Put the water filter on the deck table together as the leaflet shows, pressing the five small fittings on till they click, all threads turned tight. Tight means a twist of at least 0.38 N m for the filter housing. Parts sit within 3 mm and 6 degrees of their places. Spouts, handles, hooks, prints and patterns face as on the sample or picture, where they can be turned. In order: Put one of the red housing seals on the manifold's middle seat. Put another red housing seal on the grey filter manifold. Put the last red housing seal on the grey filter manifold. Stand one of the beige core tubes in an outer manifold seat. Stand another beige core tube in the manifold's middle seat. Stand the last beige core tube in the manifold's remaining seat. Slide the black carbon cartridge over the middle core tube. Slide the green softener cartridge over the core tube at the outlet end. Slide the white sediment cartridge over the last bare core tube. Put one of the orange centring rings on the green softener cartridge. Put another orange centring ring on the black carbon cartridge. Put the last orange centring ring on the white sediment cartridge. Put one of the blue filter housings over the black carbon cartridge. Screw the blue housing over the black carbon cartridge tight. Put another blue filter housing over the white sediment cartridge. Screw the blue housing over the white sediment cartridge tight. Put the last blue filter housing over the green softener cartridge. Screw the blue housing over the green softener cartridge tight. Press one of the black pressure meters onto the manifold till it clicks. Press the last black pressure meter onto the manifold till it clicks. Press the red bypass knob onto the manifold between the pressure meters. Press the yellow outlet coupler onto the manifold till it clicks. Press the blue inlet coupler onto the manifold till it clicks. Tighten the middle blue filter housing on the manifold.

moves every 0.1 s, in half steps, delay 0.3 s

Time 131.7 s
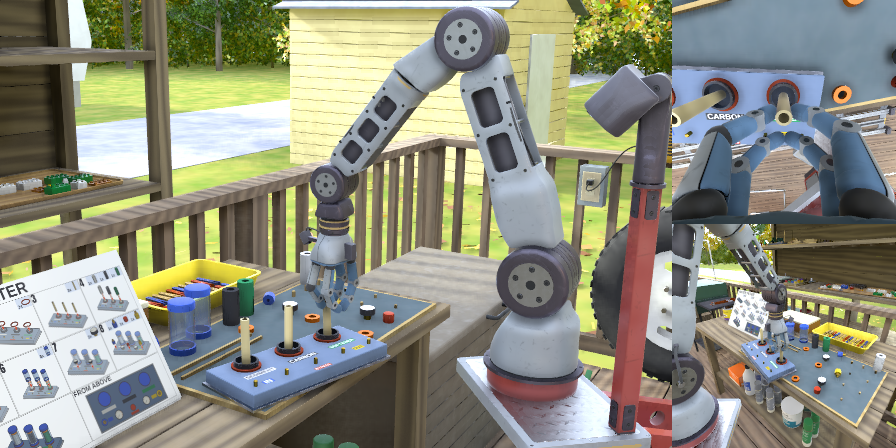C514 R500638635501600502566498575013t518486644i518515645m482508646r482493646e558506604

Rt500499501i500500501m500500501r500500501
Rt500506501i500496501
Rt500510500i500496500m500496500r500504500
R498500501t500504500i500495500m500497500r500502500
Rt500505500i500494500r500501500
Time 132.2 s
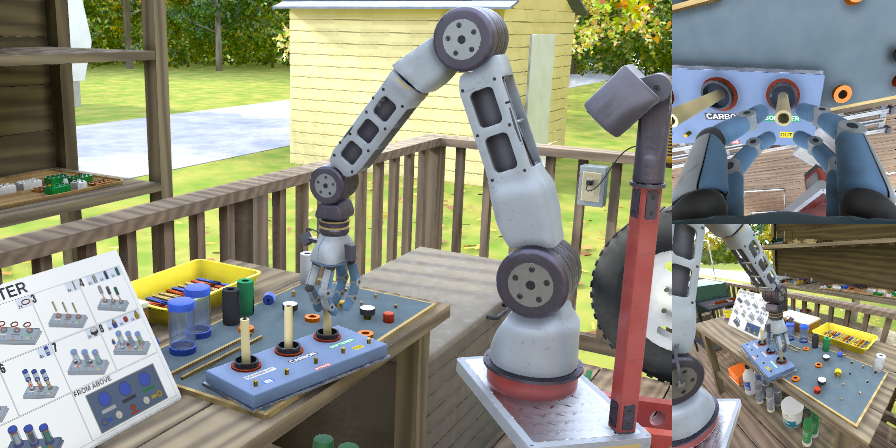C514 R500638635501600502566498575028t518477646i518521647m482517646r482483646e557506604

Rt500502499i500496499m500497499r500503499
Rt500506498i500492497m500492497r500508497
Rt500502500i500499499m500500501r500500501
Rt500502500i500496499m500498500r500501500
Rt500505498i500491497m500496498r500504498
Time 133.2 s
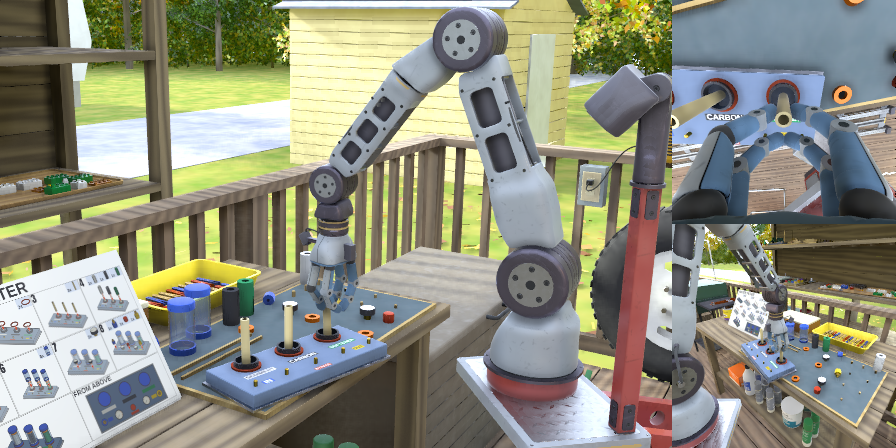C514 R500638635501600502566498575011t518486646i518513646m482507644r482493644e557506605

R502500499r500504499
R505500497
R505502497
R503502497i500490497m500496499
R503502497t500506498i500491497
Rm500497499r500503499
hold
Rt500505498i500492497m500498499r500502499
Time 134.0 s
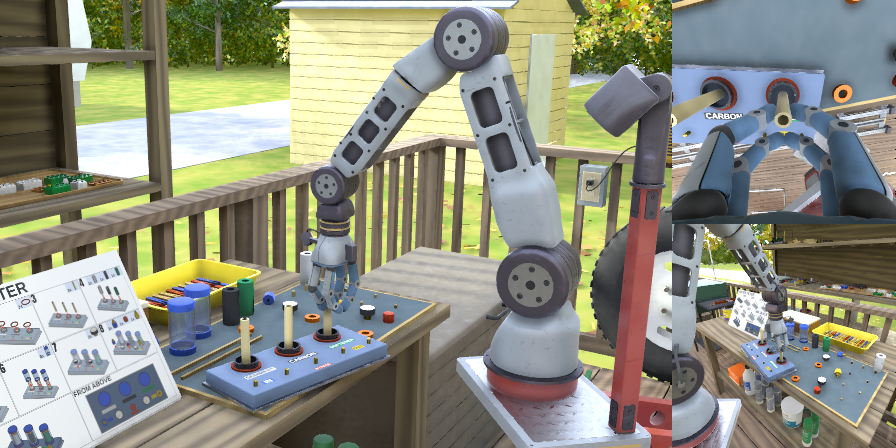C514 R501638635501600502566498575011t518486646i518513646m482506644r482494644e558506604

Rt500504499i500494498m500499500r500501500
R500500500t500501500i500498500
Rt500499500i500501500m500500499r500499500
R500500500m500501500
Rt500499500i500501500
Rt500499500i500501500m500502500r500499500
Rt500497500i500503500m500503500r500497500
Rt500493500i500507500m500510501r500490501
Rt500494500m500511502r500489502
Rt500497500m500510502r500491502
Rr500494501
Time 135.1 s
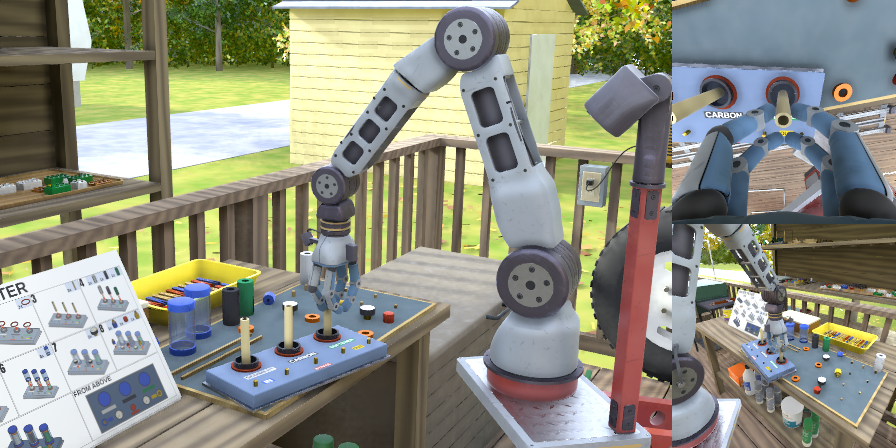C514 R501638635501600502566498575016t519484646i518515647m482509644r482491645e558506604

hold
hold
Rm500501500
hold
hold
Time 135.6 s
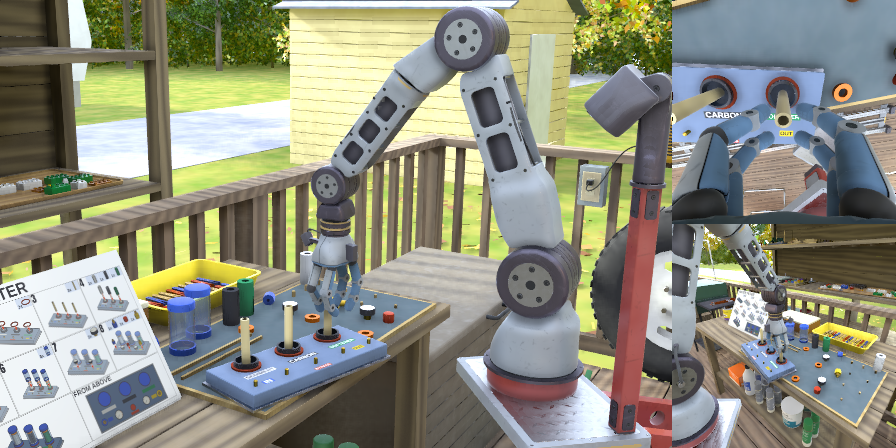C514 R501638635501600502566498575027t519478646i518522647m482520647r482479646e558506604

R500478500
R497454503t500498500i500502500m500502500r500498500
R476444518500508500500t500495500i500505500m500506500r500494500
R448452534500516500500t500493500i500507500m500507500r500493500
R424478552498522499500m500506500r500494500
R409504564498526499500
R403520571500530500500
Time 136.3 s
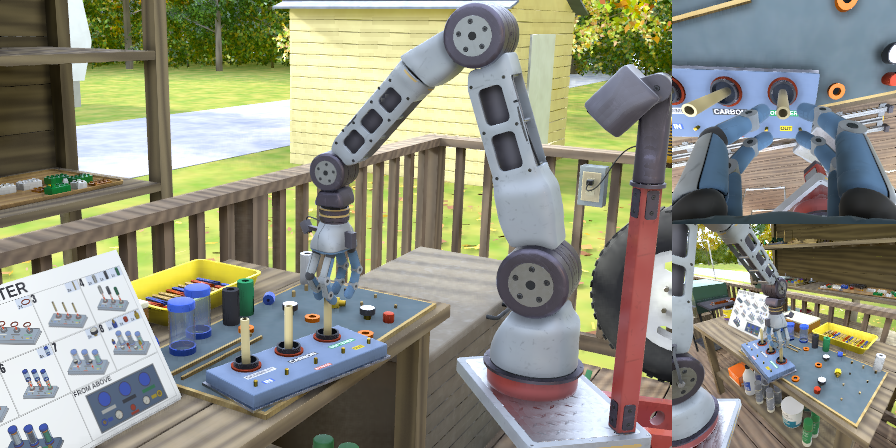C514 R499630636501600502568498573031t519477646i518523647m482523647r482477646e561504603

R404520569501530502500
R402520568499528502500
R402518568499528502500
R404518569499530502500
R406518568501530502500
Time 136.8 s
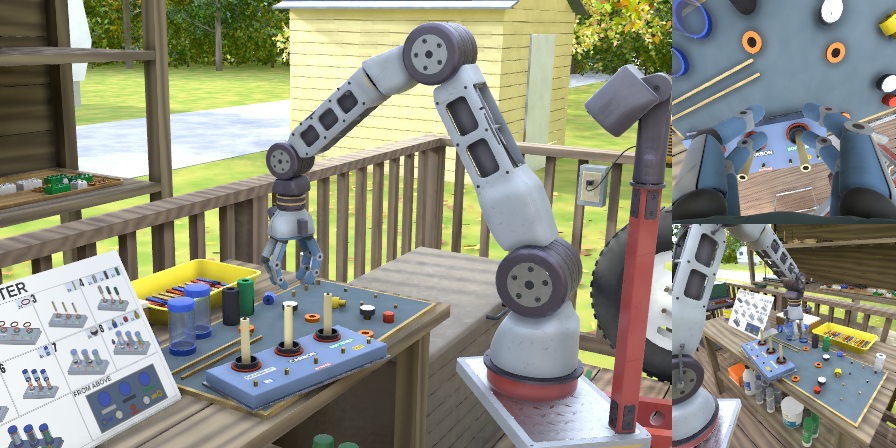C514 R478630651502600501582498557042t519471646i518529647m482529647r482471647e543514614

R414518562501526502500
R426514551499522502500
R450510535499514502500
R469506520502508501500
R484502510502504501500
